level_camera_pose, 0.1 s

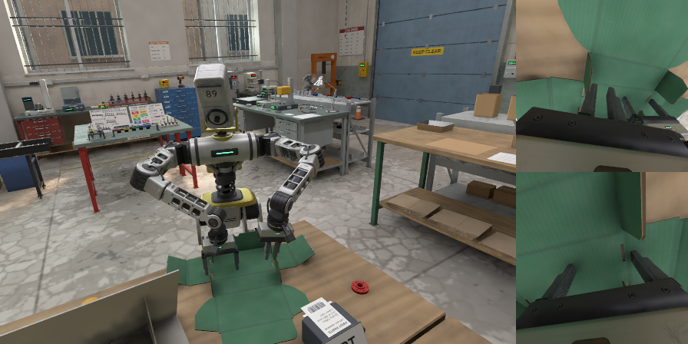R -170 706 928, 0 100 0, -98 0 -21, 100. L 10 625 881, -20 98 6, -96 -18 -21, 18. Base. Camera 1541, -2 34 94, 100 5 0
R458677482500600500402500479100 L503656470480598506404482479018 B500500500

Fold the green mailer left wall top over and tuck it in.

R458680482500600500402500479100 L508656468490598519402494479055
